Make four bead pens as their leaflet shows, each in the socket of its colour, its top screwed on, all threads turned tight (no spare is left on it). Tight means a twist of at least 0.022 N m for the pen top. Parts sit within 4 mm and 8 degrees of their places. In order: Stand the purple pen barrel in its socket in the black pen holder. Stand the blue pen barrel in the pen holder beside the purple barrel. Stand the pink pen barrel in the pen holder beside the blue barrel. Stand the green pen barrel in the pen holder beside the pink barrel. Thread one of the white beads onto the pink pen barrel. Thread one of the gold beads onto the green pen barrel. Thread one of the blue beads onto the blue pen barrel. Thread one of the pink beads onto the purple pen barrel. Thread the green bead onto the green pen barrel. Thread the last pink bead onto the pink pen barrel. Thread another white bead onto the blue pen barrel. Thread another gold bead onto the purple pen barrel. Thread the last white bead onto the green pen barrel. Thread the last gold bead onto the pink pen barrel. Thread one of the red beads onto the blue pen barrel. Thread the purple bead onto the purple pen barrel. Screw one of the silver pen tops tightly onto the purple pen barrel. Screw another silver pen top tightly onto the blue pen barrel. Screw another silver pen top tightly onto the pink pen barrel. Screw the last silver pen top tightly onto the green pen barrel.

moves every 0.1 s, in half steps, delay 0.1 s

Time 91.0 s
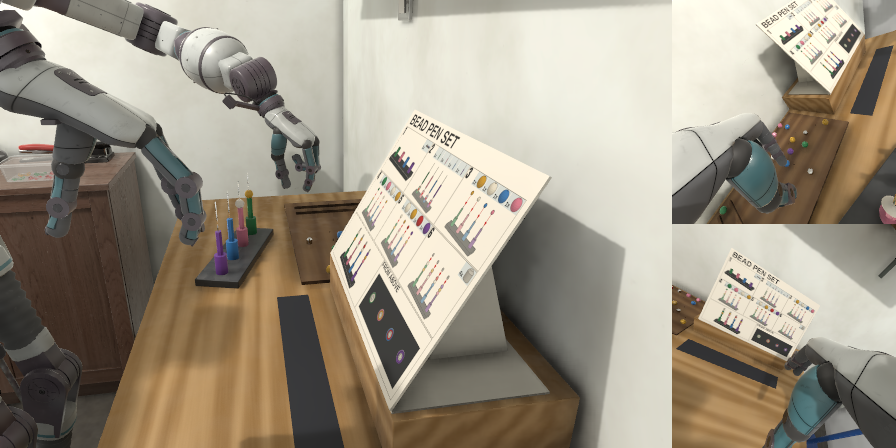C522 R446549373501600500600499499119t521486652i530630654m506630655e341475289 L482589525499600499409500541018t522469653i523415655m509446593e379506614

L588560492502496498500
L584560494502494498500e557538449
L578560493500494498500e551534450
L554558495e535530459
L529552499501498496500
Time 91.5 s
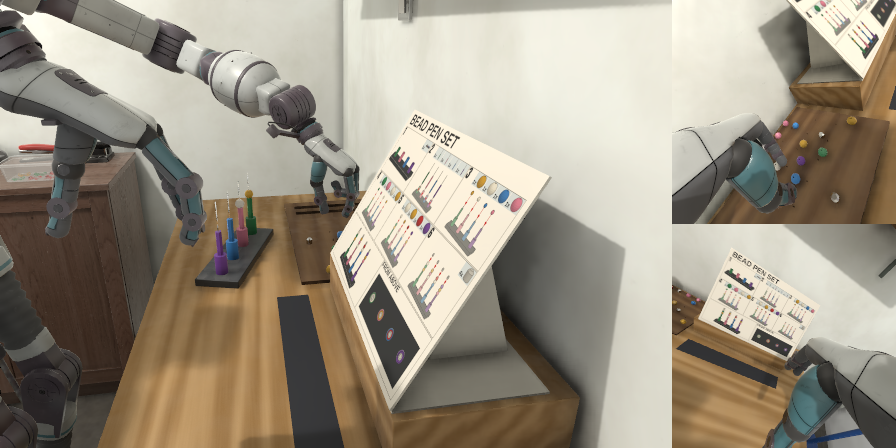C522 R446549373501600500600499499119t521486652i530630654m506630655e341475289 L503604523498600499407499538018t522469653i523415655m509446593e392516601

L508536501
hold
hold
hold
hold
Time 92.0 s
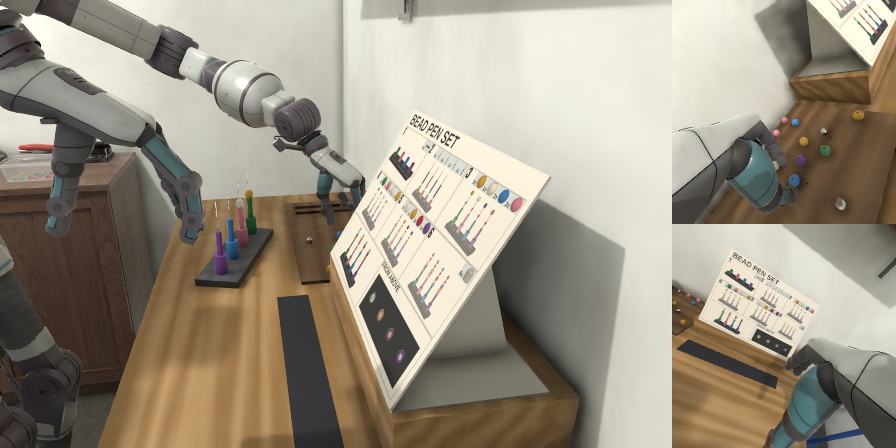C522 R446549373501600500600499499119t521486652i530630654m506630655e341475289 L504608523500600500407500537018t522469653i523415655m509446593e393518600

hold
L500516500
L500530500
L498536500
L502526500
